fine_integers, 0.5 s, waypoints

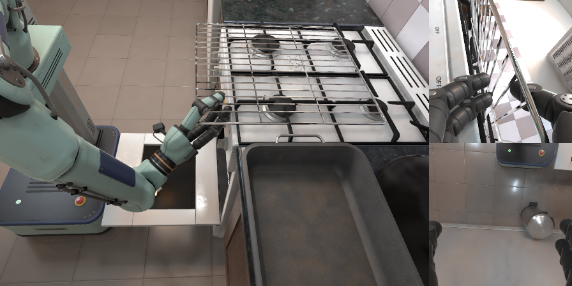R 500 -190 1158, 0 0 -100, 0 100 0, 152, tips 0 -92 177, 15 90 178, -15 90 178. L 194 724 929, -65 69 32, 22 -23 95, 24, tips 0 24 176, 15 -23 178, -15 -22 178. Camera 613 672 1379, -56 7 -82, 4 100 5
50005,-19033,115821,-4,-31415,-10,15230,0,-9177,17671,1517,9015,17822,-1517,9015,17822,19449,72394,92906,5683,-14361,-20066,2432,0,2425,17649,1517,-2277,17822,-1517,-2235,17809

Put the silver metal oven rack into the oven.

49990,-19010,115800,-4,-31413,-9,15230,0,-9174,17672,1517,9011,17824,-1517,9011,17824,19416,72439,92859,5697,-14287,-20132,1423,0,1925,17648,1517,-1777,17822,-1517,-1723,17806
